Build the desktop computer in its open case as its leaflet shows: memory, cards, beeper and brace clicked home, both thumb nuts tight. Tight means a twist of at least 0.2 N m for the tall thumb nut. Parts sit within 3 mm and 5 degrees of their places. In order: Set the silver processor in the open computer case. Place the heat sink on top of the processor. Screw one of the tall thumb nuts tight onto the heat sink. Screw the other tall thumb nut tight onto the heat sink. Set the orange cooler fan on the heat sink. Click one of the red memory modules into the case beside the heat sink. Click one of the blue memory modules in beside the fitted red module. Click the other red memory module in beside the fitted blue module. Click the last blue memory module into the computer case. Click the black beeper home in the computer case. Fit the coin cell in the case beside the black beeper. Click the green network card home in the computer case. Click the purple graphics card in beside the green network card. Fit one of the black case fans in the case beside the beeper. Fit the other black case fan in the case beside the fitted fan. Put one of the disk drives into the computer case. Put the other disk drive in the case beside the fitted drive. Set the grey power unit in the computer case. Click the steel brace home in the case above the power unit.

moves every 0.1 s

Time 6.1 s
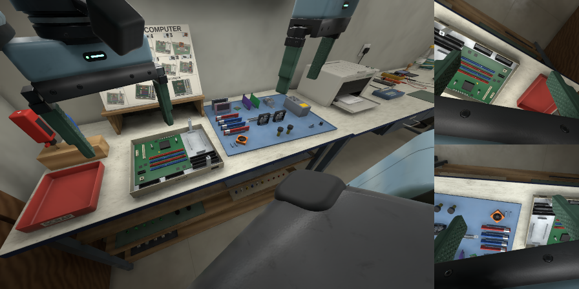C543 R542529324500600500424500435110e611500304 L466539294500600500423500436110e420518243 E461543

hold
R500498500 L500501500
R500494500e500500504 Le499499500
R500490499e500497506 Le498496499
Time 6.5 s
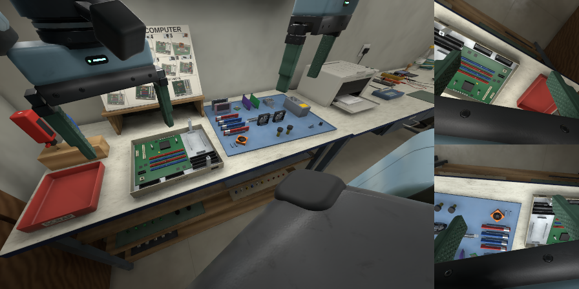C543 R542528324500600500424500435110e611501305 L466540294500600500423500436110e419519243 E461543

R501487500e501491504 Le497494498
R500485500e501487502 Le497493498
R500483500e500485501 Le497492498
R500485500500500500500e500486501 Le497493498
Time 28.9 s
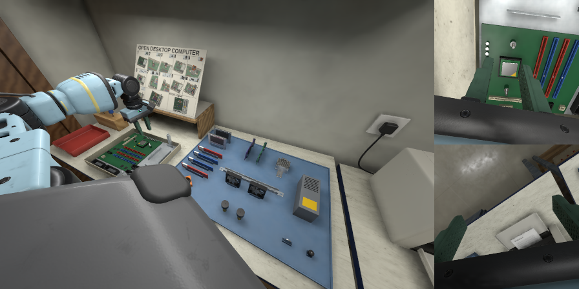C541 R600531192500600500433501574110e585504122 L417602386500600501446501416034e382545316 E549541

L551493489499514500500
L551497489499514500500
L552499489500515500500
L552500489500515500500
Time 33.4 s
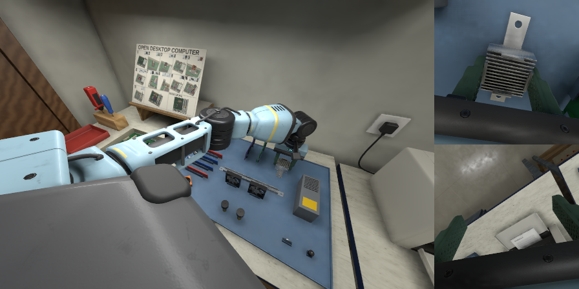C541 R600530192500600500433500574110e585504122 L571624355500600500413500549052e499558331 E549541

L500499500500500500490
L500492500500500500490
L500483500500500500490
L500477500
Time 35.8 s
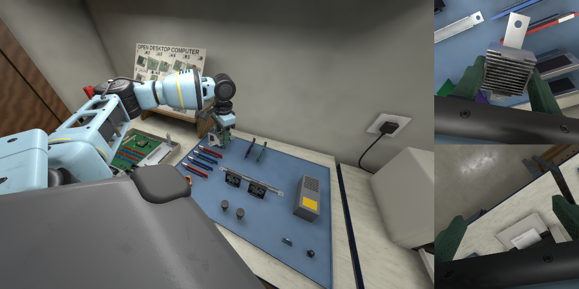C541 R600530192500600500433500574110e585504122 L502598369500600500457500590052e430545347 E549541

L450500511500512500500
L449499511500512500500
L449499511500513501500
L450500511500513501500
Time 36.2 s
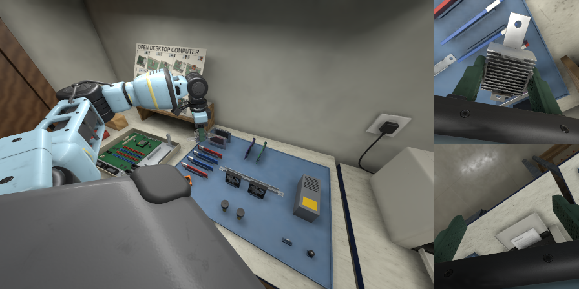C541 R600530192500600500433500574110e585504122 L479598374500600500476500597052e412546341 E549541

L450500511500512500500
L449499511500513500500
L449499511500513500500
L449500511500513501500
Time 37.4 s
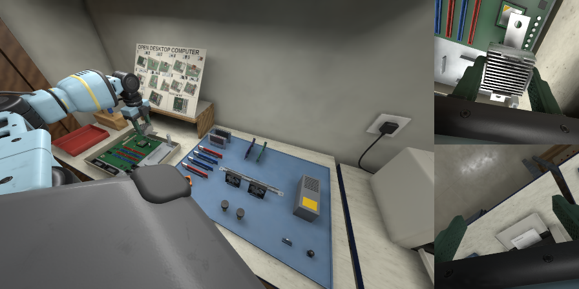C541 R600530192500600500433500574110e585504122 L412601388500600499533501594052e383545317 E549541

L459522509501510500500e496501496
L475526505501506501500e498503498
L491526502e501503502
L499515501500501500500e502501503
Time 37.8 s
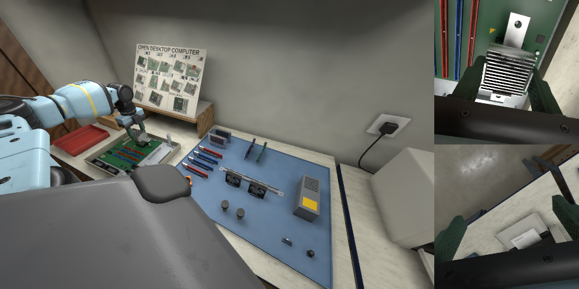C541 R600530192500600500433500574110e585504122 L402613389499600500541501591052e382546316 E549541

L501504500e501499501
hold
hold
L500499500
hold
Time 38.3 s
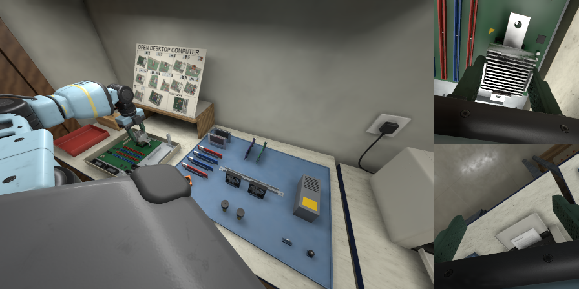C541 R600530192500600500433500574110e585504122 L403613389500600500541501591052e382545316 E549541

L500502500
L500507500501500501500
L500510500
L500508500
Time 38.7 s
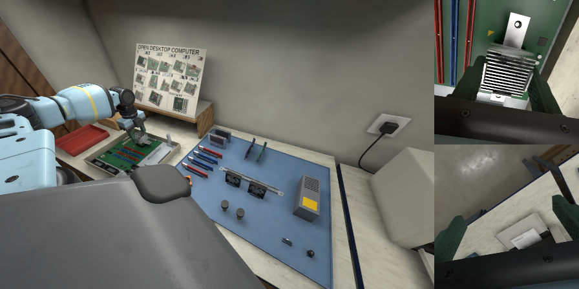C541 R600530192500600500433501574110e585504122 L403616389499600500541500591052e382545317 E549541

L500507500
L500508499
L500508500
L500505500
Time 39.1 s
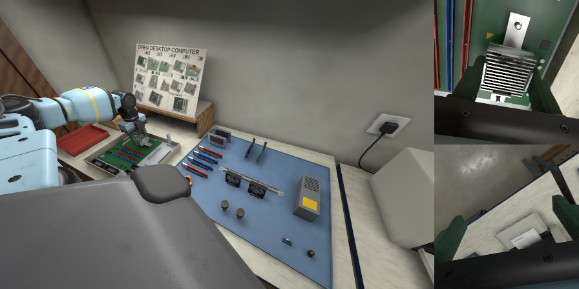C541 R600530192500600500433501574110e585504122 L403619389499600500541500591052e383545317 E549541

L500502500
hold
hold
L500502500500500500515
L500502500500500500506
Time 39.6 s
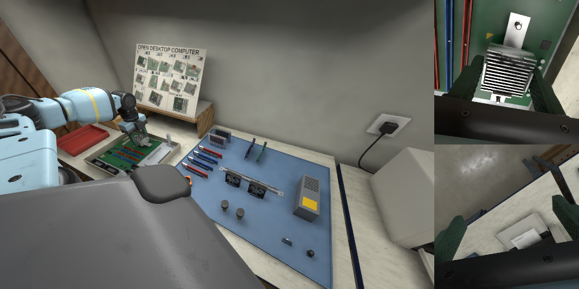C541 R600530192500600500433500574110e585504122 L402620389499600500541500591064e383546317 E549541

hold
hold
hold
hold
L500491500
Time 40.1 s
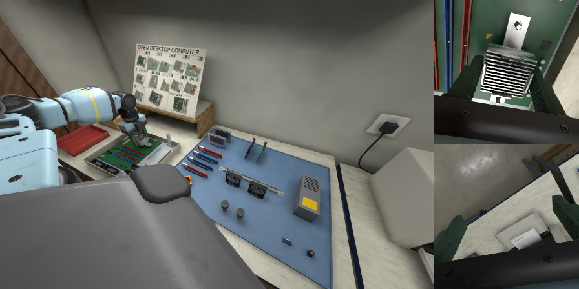C541 R600530192500600500433500574110e585504122 L403619389499600500541500591058e383546317 E549541

L500475500
L504463497500499500500
L512460491500497500500
L523467483500496500500e494499492
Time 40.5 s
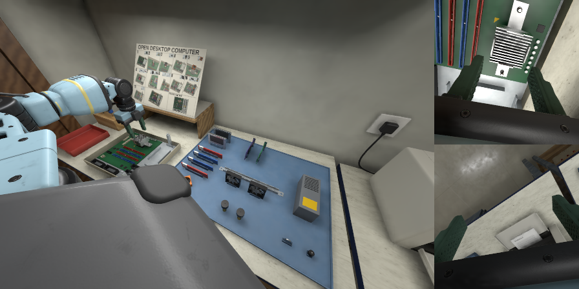C541 R600530192500600500433501574110e585504122 L406604387499600501538500592058e381544315 E549541

L533480475500494500500e494502492
L539492471500493500486e495502493
L541498469499492500500e498500497
L541500468499492500500e500501500
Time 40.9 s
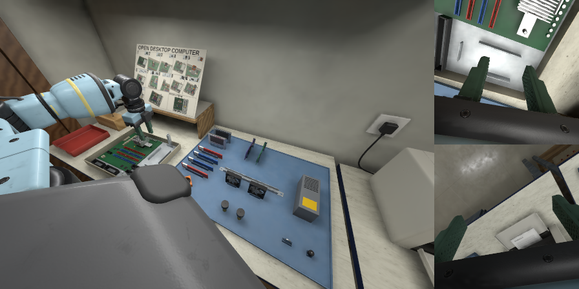C541 R600531192500600500433501574110e585504122 L423601374499600501528500596044e379545312 E549541

L542501468500492500500
L542501468500492499500
L541501467499492499500
L541501467499492499500
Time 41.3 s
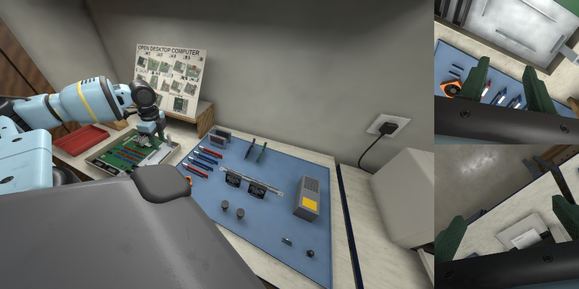C541 R600531192500600500433501574110e585504122 L442601360499600501516499599044e380544313 E549541

L540501467499492499500e511503514
L540500467499493500500
L540500468500493500500
L540501467500492499500
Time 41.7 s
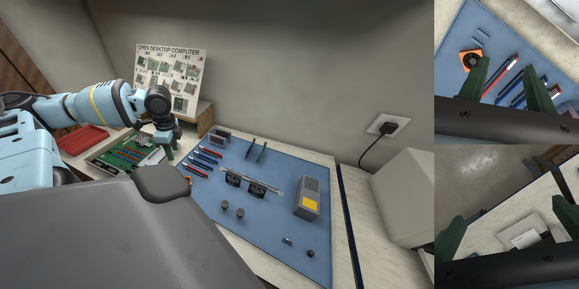C541 R600530192500600500433501574110e585504122 L457600348499600501506499600044e386545321 E549541

L541501467499492499500
L540500468499492499500
L540500467499492500500
L539500467500492500500
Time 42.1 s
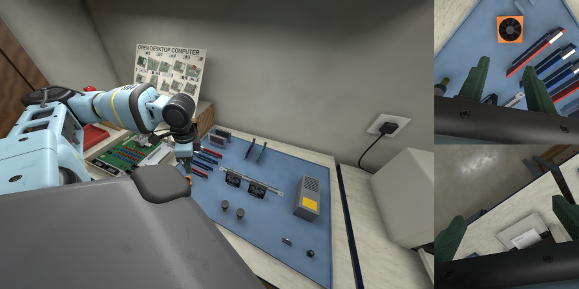C541 R600530192501600500433501574110e585504122 L475601333499600500493500600044e399545333 E549541

L539500467500492499500
L539500466499492499500e550501525
L539500466499492500500e556498523
L538503467500492500500e558500519
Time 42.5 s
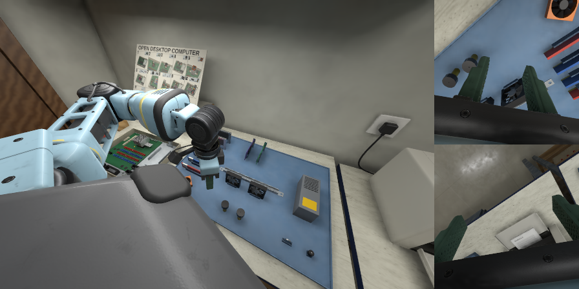C541 R600531192501600500433501574110e585504122 L495601316499600500480500598044e421547345 E549541

L537509467500492499500e558504514
L530516473499494499500
L520521482499496499500
L509519492
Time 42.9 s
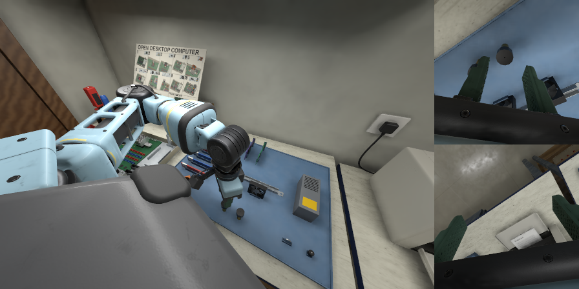C541 R600530192500600500433501574110e585504122 L506608306500600500472500596044e442549349 E549541

hold
L500502500500500500500
hold
hold
hold
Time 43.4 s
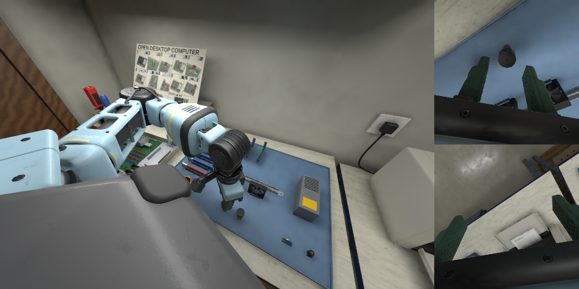C541 R600530192500600500433500574110e585504122 L507609306500600500472500596044e443551349 E549541

L499501499
hold
hold
hold
L500499500500501500500
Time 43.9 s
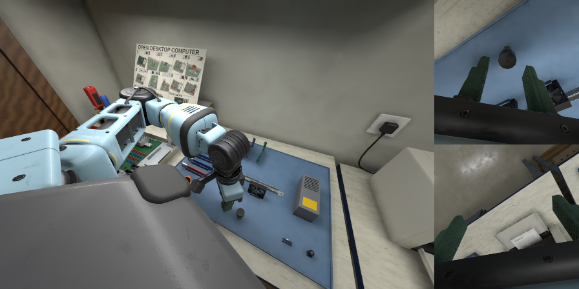C541 R600530192500600500433500574110e585504122 L506610306500600500472500596044e443551349 E549541

hold
hold
hold
L500510501
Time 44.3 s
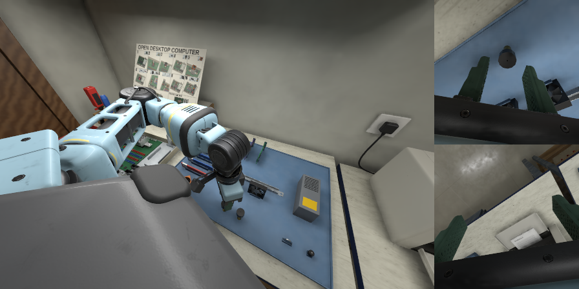C541 R600530192500600500433500574110e585504122 L507610306500600500473500596044e443551349 E549541

L500520501
L500521501
L500516500500500499500
L500508499
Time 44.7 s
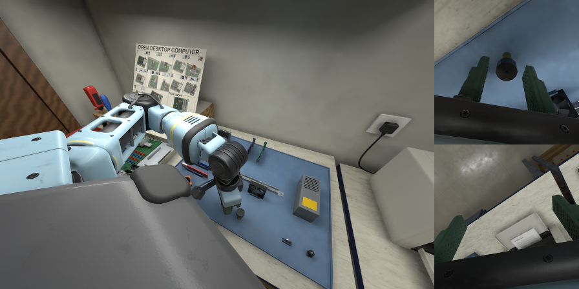C541 R600530192500600500433500574110e585504122 L506618306500600500473500596044e443555349 E549541

L500502500
hold
hold
L500500500500500500460
L500500500500500500460
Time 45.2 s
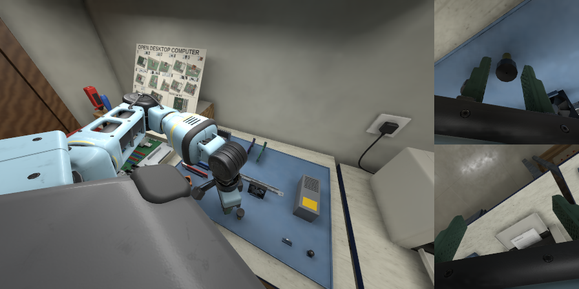C541 R600530192500600500433500574110e585504122 L506618306500600500473500596032e442555349 E549541

L500500500500500500460
hold
L500499500
L500492500
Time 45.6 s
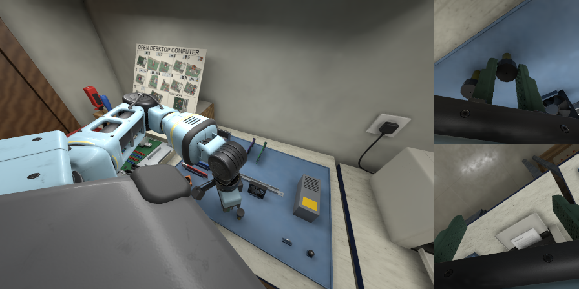C541 R600530192500600500433500574110e585504122 L506618306500600500473500596025e442555348 E549541

L500484500
L499478500
L500477500
L500485500e502490500
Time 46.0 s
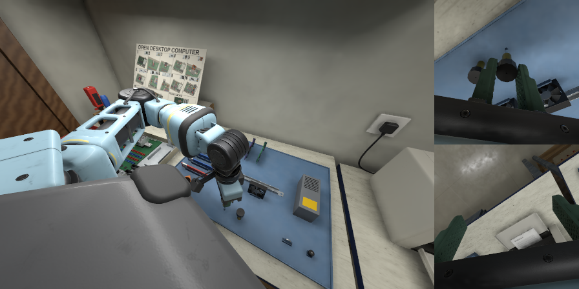C541 R600530192500600500433500574110e585504122 L506609306501600500473500596025e442551349 E549541

hold
hold
L500500500
L499497501
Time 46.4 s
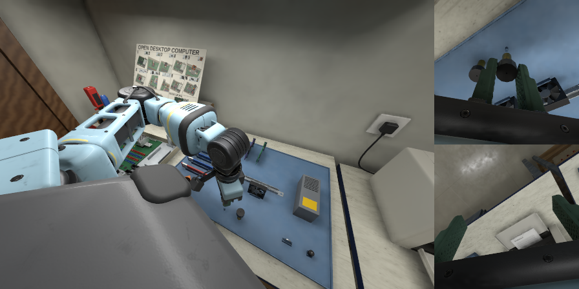C541 R600530192500600500433501574110e585504122 L506608306500600500473500596025e442550349 E549541

L496485504500498500500
L491472508500496500500
L480469517500493500500
L469474526500489501500
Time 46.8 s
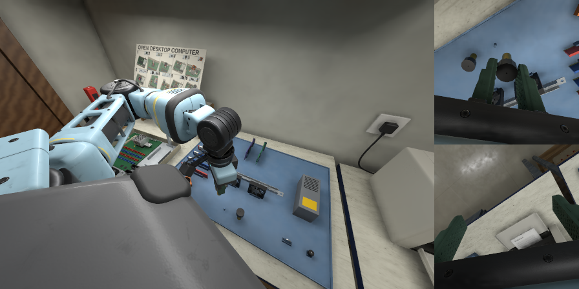C541 R600530192500600500433500574110e585504122 L500597312501600500465500594025e434546348 E549541

L462482533500487501500
L460489535500486500500
L460495535500486500500
L460498535501486501500
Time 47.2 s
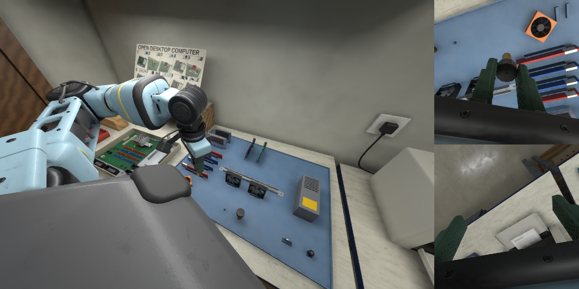C541 R600530192500600500433500574110e585504122 L482593327501600499446501584025e409544339 E549541

L460499535501485501500
L460499535500485500500
L459500535500486500500e466501472
L459500534501486501500e471504474
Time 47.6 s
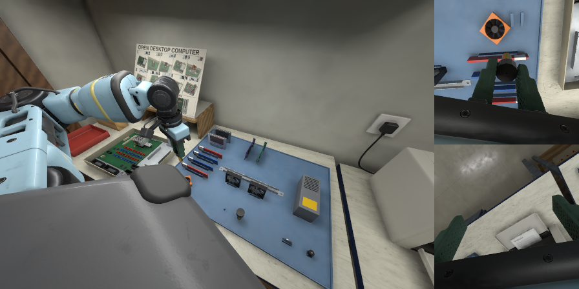C541 R600530192500600500433500574110e585504122 L464592342501600500428501570025e391544326 E549541

L460500534501486501500
L460500535500486500500
L460500535500485500500
L460500536500485501500
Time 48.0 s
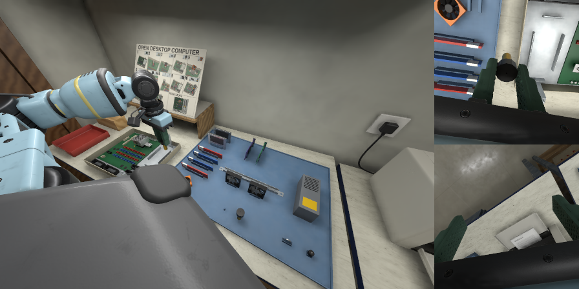C541 R600530192500600500433500574110e585504122 L446593358501600499415501552025e382545316 E549541

L461500535501486501500e493503491
L460500535501486500500
L460502535501486500500
L460505535500485501500
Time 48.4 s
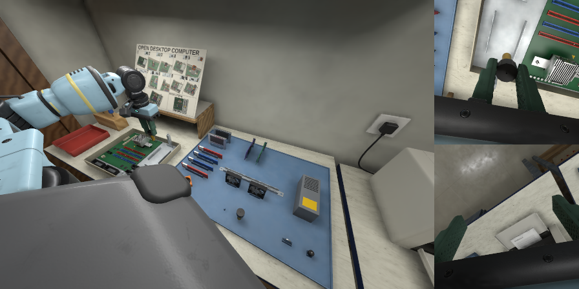C541 R600531192500600500433500574110e585504122 L428594373500600500405501532025e380545313 E549541

L462510535500486501500e502501503
L465515532501488500500e504503506
L477521520501492500500
L491524509501496500500
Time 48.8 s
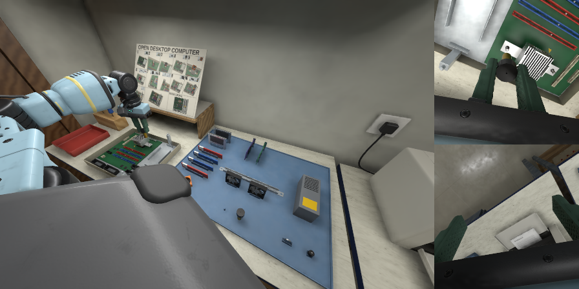C541 R600530192500600500433500574110e585504122 L415600383501600499402501518025e381546314 E549541

L499516503
hold
L500501500
hold
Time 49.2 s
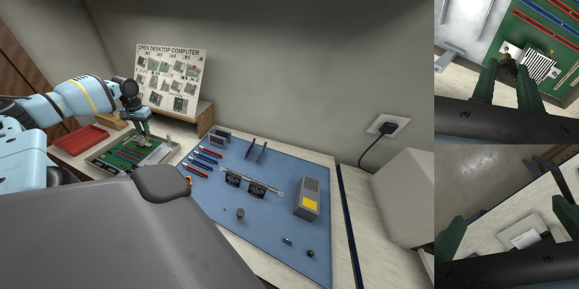C541 R600530192500600500433500574110e585504122 L414604384500600500401500517025e381546315 E549541

L501501500
L501507500
L501513500499500501500
L501513500
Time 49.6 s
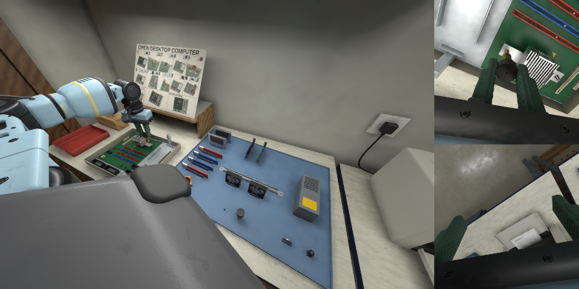C541 R600530192500600500433500574110e585504122 L415608384500600499401500517025e381546315 E549541

L500512500
L500510500
L500508500
L500505500
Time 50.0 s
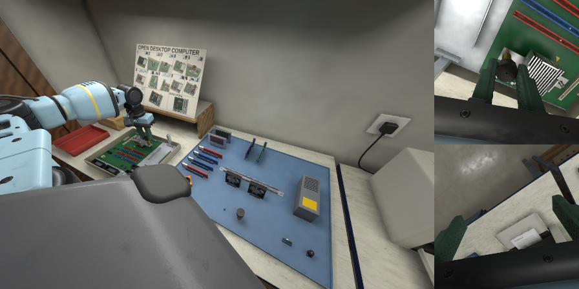C541 R600530192500600500433500574110e585504122 L415612384500600499401500517025e382546316 E549541

L500503500
hold
hold
L501502500500522500500
L501502500500545500500e499503499
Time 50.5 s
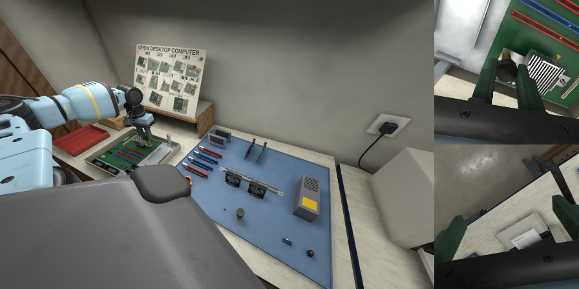C541 R600530192500600500433500574110e585504122 L415612384500600500404500529025e382545316 E549541

L500502500500554499500
L500502500500554499500
L500502500500554500500
L501502500500554500500e501502502
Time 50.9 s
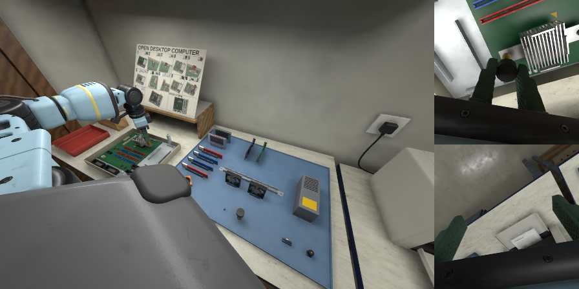C541 R600531192500600500433500574110e585504122 L415612384500600500455500589025e381545316 E549541

L501502500500555500500
L500502500500554500500
L500502500499554500500
L500502500499554500500e501502502
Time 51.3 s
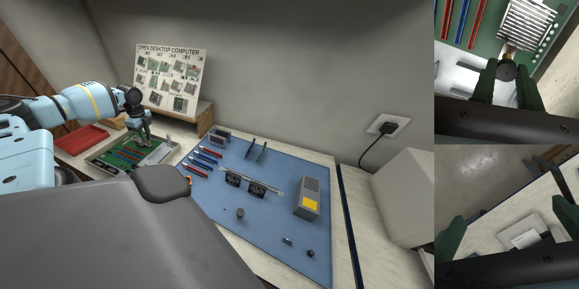C541 R600530192500600500433500574110e585504122 L415611384500600500534500594025e381545316 E549541

L500502500500555500500
L500502500500555500500
L500502500499554500500e501501502
L501502500499553500500
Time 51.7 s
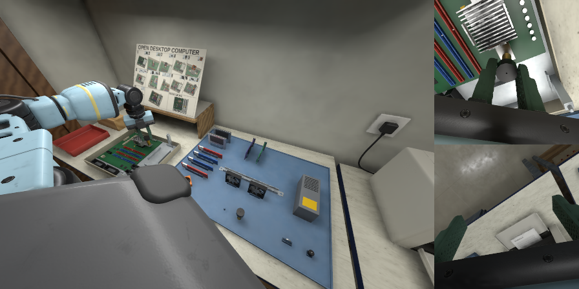C541 R600530192500600500433500574110e585504122 L415612384499600500592501539025e381546316 E549541

L501502500500553500500
L500502500500551499500e499501499
L500501500499532500500
L501501500499511500500
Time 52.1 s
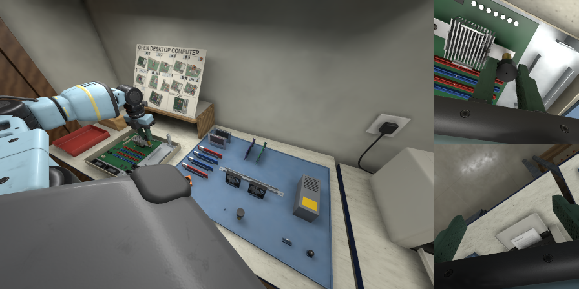C541 R600530192500600500433500574110e585504122 L415612384499600500597501474025e381546316 E549541

hold
hold
L501502500500501500514
L501502500500501500508
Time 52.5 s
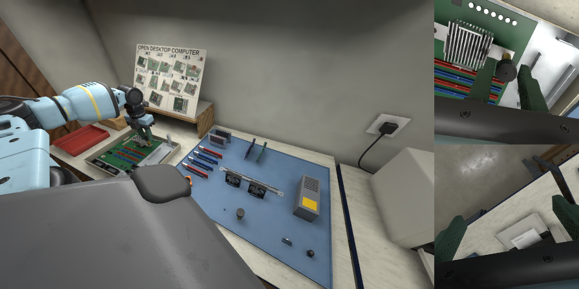C541 R600530192500600500433500574110e585504122 L415612384499600500596501471037e382546316 E549541

L500501500
hold
L500499500500488500500
L500500500500467500500
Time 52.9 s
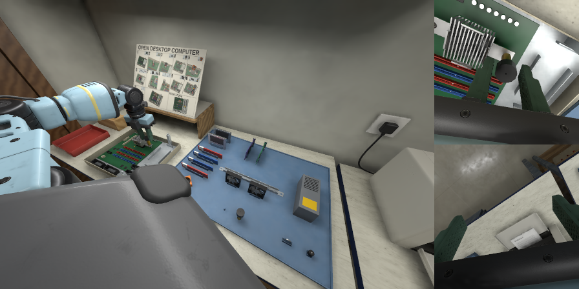C541 R600530192500600500433500574110e585504122 L415612384499600500599501485033e382546316 E549541

L500500500500453500500e500500500
L500500500500449500500
L500500501501448500500
L500500500501449501500e500502501
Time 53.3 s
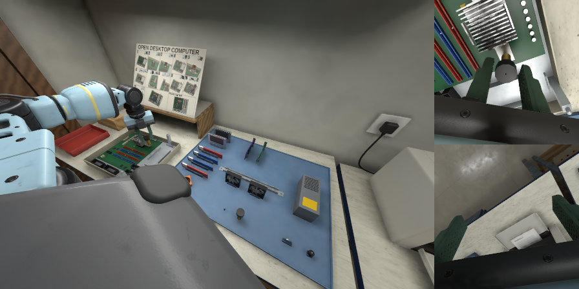C541 R600530192500600500433501574110e585504122 L415612384500600500581500559033e382545316 E549541

L500500500500449501500
L500500500500449500500
L500500500500448500500e500500500
L500500500500449500500
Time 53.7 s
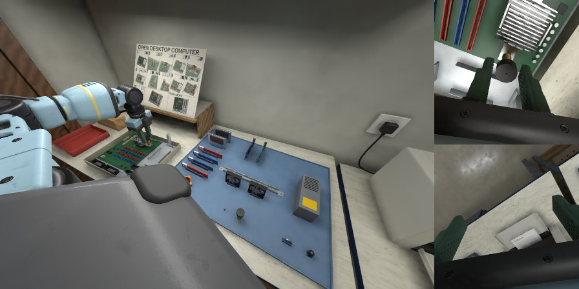C541 R600530192500600500433500574110e585504122 L415612384500600500515500599033e382545316 E549541

L500500500500449500500
L500500500500449500500e500503501
L500500500500449501500
L500500500501448501500
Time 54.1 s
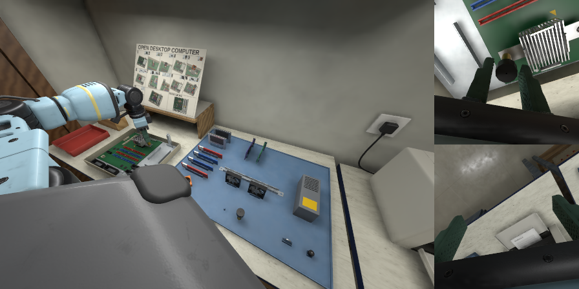C541 R600530192500600500433501574110e585504122 L415612384499600500441500581033e382546316 E549541

L500500500501448500500
L500500500500449500500e500500500
L500500500500449500500
L500500500500449500500
